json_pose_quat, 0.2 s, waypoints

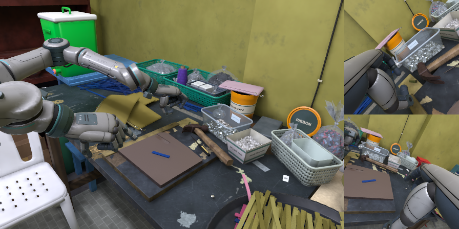R 477 -40 175, 21 32 -92, 95 15 27, 65, tips 15 -10 122, 16 103 119, 7 36 87, -9 31 79, -19 32 71. L 676 302 91, 31 6 -95, -90 -31 -31, 9, tips 18 -28 104, 18 -67 105, 6 -36 87, -9 -31 78, -19 -32 70. Camera 563 -543 511, 10 89 -45, 99 -10 2
{"right": {"position": [0.477, -0.040, 0.175], "rotation": [0.021, -0.623, -0.757, -0.194], "gripper": 0.065, "thumb": [0.015, -0.010, 0.122], "index": [0.016, 0.103, 0.119], "middle": [0.007, 0.036, 0.087], "ring": [-0.009, 0.031, 0.079], "little": [-0.019, 0.032, 0.071]}, "left": {"position": [0.676, 0.302, 0.091], "rotation": [0.117, -0.801, 0.577, -0.108], "gripper": 0.009, "thumb": [0.018, -0.028, 0.104], "index": [0.018, -0.067, 0.105], "middle": [0.006, -0.036, 0.087], "ring": [-0.009, -0.031, 0.078], "little": [-0.019, -0.032, 0.070]}}

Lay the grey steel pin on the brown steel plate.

{"right": {"position": [0.477, -0.039, 0.175], "index": [0.017, 0.103, 0.119], "middle": [0.006, 0.036, 0.088], "ring": [-0.009, 0.032, 0.079], "little": [-0.018, 0.032, 0.071]}, "left": {"position": [0.686, 0.322, 0.093], "rotation": [0.132, -0.777, 0.603, -0.123], "ring": [-0.009, -0.032, 0.077], "little": [-0.018, -0.033, 0.071]}}
